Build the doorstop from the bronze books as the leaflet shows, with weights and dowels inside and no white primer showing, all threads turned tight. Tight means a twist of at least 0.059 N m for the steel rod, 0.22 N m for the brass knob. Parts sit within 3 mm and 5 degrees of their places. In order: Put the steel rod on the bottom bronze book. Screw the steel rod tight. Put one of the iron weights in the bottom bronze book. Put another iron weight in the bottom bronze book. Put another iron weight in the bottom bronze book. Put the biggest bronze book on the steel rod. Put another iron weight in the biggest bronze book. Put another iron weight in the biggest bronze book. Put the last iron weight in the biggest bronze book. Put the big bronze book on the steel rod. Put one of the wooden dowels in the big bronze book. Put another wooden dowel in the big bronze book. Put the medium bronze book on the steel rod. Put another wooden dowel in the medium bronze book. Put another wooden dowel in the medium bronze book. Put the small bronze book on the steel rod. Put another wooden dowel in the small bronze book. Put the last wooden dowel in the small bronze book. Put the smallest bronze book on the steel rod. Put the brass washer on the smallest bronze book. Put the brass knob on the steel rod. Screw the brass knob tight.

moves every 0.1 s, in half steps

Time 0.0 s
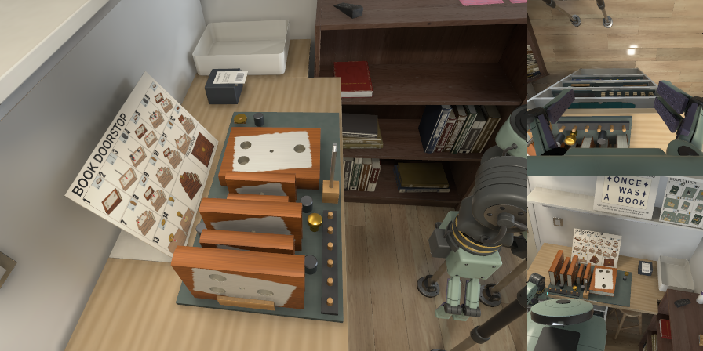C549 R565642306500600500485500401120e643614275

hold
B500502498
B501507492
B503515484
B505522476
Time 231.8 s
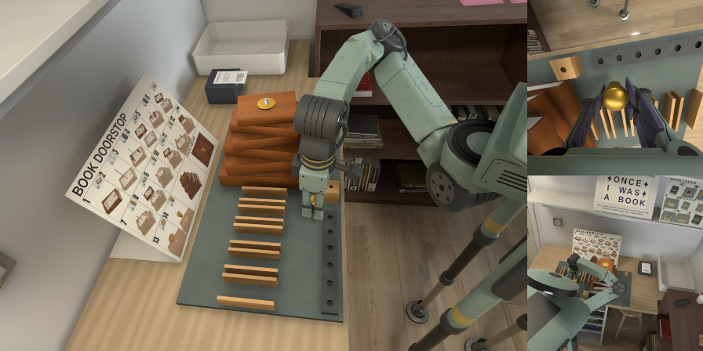C549 R514643352500600500471499404033e559599430

R488398521501486498500e508470491
R480406538500484500500e509482495
R469420557500484500500
R462436572501486498500
R458448580503488500500e517492504
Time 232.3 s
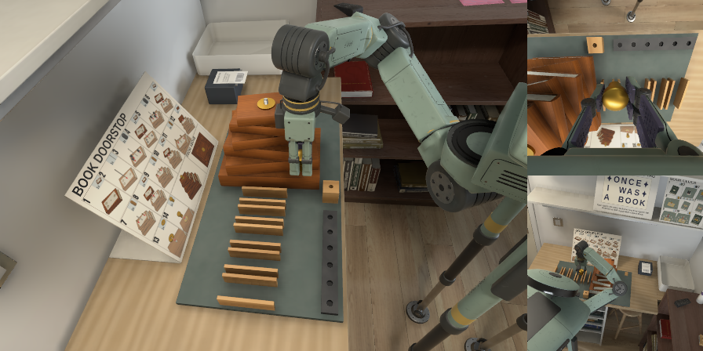C549 R507622366501600499485499401033e561596429

R453454586502488501500e526480500
R452456587502488501500e517486498
R451456589502488501500e505492497
R452456587502488501500e506476489
R452456587503486500500e511462483
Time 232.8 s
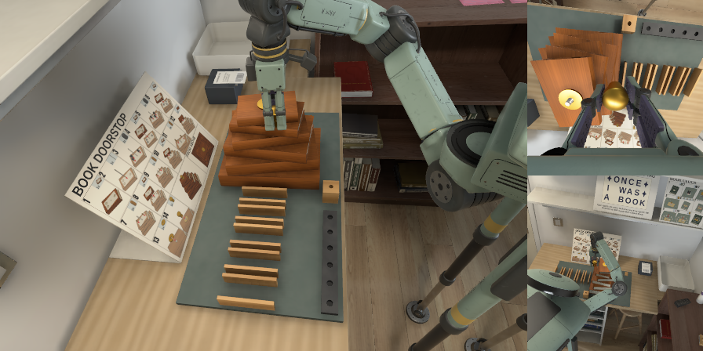C549 R495610389501600499496499400033e564592429

R453462586504486501500e505458478
R455468584503486503500e502466478
R462486569502488501500e497482487
R474502548502490501500e493498496
R484512526
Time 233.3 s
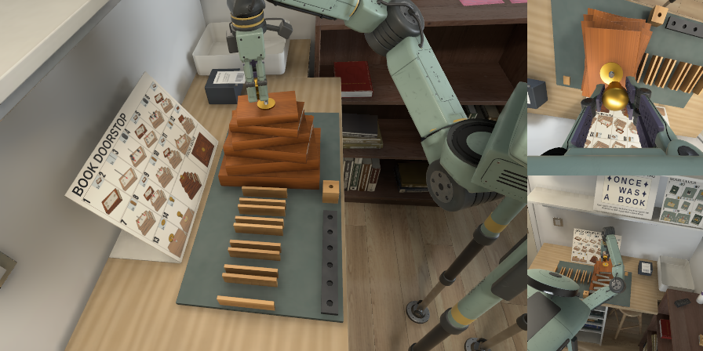C549 R485605407501600499507499400033e563586425

R494514511502498501500
R499508502502498501500
R500504500
hold
hold
hold
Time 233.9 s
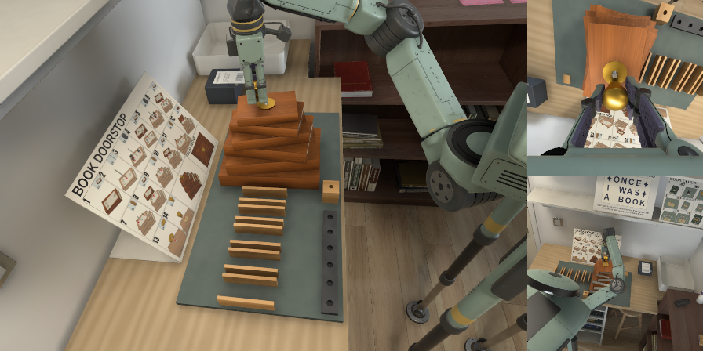C549 R485607407500600500509500400033e564587426

R514498501
R529500503
R527504504
R516508503
R504512501
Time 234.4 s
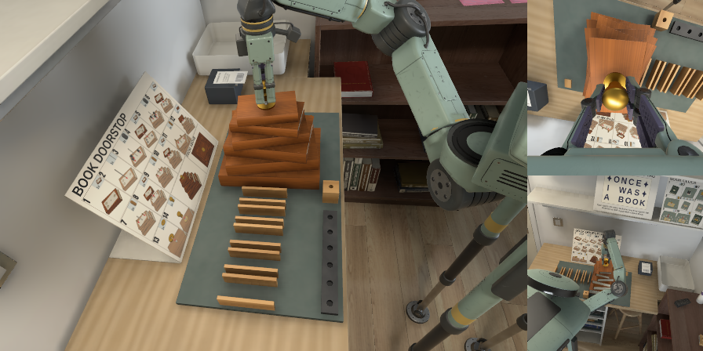C549 R490608408500600500508500400033e568588428

R502512501
hold
R500500500
R501498498
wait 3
R503500500
hold
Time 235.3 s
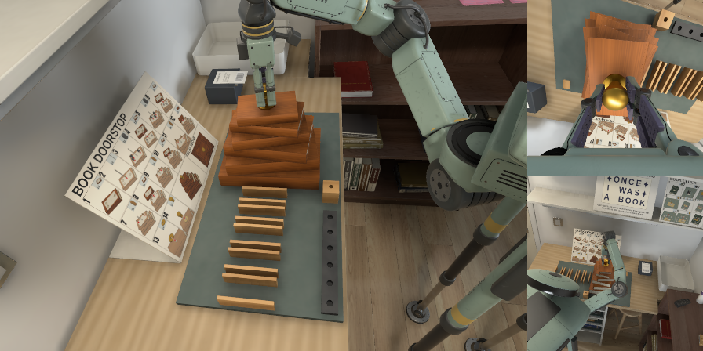C549 R490610408500600500509500400033e569589429

hold
R500500500500546500500
R498500499500592500500
R498500499500610500500
R500500500500610500500e513480490
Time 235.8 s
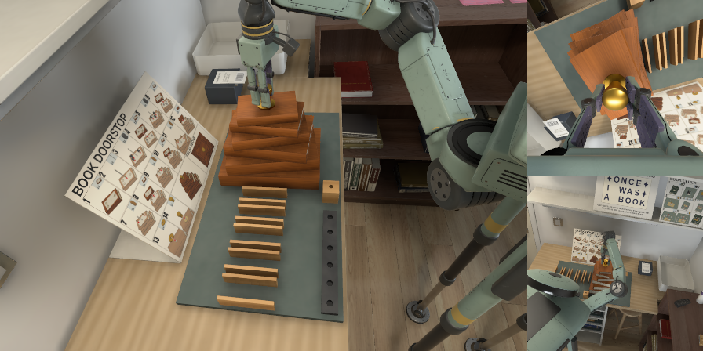C549 R490610408500600500447500415033e571584426

R500500500500612500500e507490495
R498500499500612500500e501498498
R498500499500612500500e500502500
R498500499500608500500e500502500
R498500499500610500500e499504502
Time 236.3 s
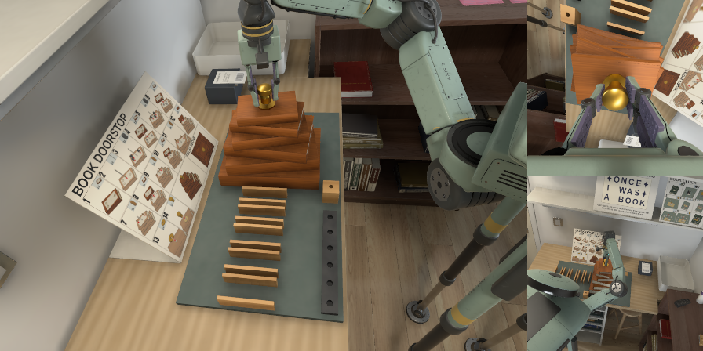C549 R490610408500600500400500501033e572583426

R498500499499612502500e500504503
R498500499499612502500e503498500
R498500499500610500500e499502502
R498500499500610500500e500500500
R497500500500610500500e503500500
